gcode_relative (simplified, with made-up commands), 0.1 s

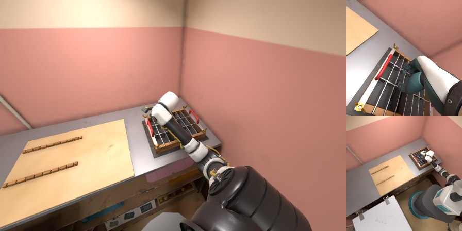R 482 -403 145, 0 0 -100, 90 -43 0, 16, tips 15 25 124, 15 69 125, 6 43 74, -10 40 66, -22 39 59. Base. Head -45 38. Camera 66 -66 629, 53 -56 -64, -71 -70 2

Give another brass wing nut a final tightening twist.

G91 G1 X-2.9 Y3.5 Z0.0 A-0.1 B0.0 C4.2 S16.2
